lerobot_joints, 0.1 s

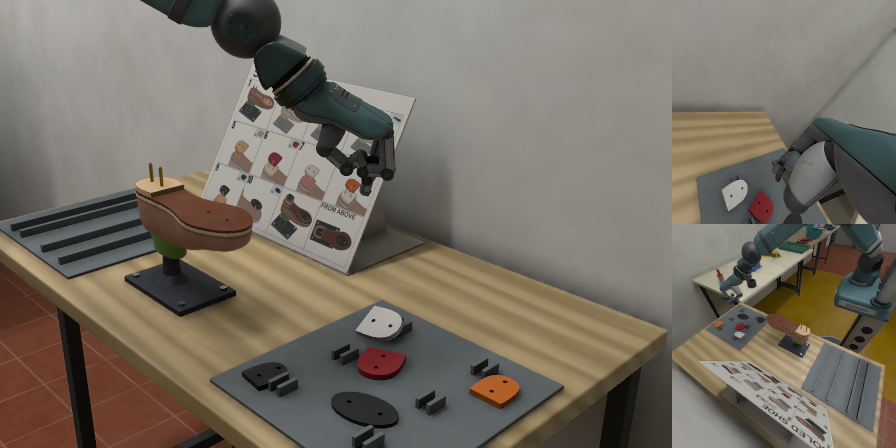R joints -46 43 77 20 16, 544 529 1000, -6 17 -98, 84 55 5, 0, tips 22 44 80, 17 47 124, 6 43 75. Torso joints 634. Base. Camera 1154 -103 1306, -67 64 -37, 69 72 0
{"j1.pos": -45.7, "j2.pos": 43.2, "j3.pos": 76.5, "j4.pos": 19.5, "j5.pos": 15.6, "grip.pos": 0, "thumb_x.pos": 21.5, "thumb_y.pos": 44.3, "thumb_z.pos": 80.5, "index_x.pos": 17.2, "index_y.pos": 47.4, "index_z.pos": 124.4, "middle_x.pos": 5.7, "middle_y.pos": 43.3, "middle_z.pos": 74.8, "t1.pos": 634.4, "forward.pos": 0.0, "left.pos": 0.0, "turn_left.pos": 0.0}

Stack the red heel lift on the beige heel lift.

{"j1.pos": -44.7, "j2.pos": 45.7, "j3.pos": 77.6, "j4.pos": 16.4, "j5.pos": 7.8, "grip.pos": 0, "thumb_x.pos": 22.0, "thumb_y.pos": 45.0, "thumb_z.pos": 81.1, "index_x.pos": 17.0, "index_y.pos": 48.1, "index_z.pos": 124.9, "middle_x.pos": 5.7, "middle_y.pos": 43.3, "middle_z.pos": 74.7, "t1.pos": 634.3, "forward.pos": 0.0, "left.pos": 0.0, "turn_left.pos": 0.0}
